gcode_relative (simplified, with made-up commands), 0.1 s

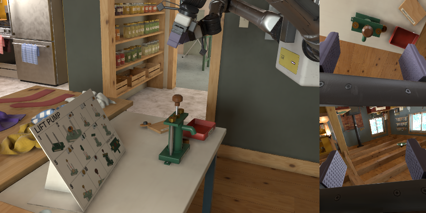R 530 -152 448, 91 25 -34, -26 96 0, 94. L 531 57 462, 33 -9 -94, -24 -97 1, 94. Base. Camera 534 1226 617, 4 -94 -33, -100 -5 3

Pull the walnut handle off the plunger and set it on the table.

T2 G91 G1 X-1.4 Y-4.7 Z-1.1 A0.4 B-0.2 C-1.5 S94.0
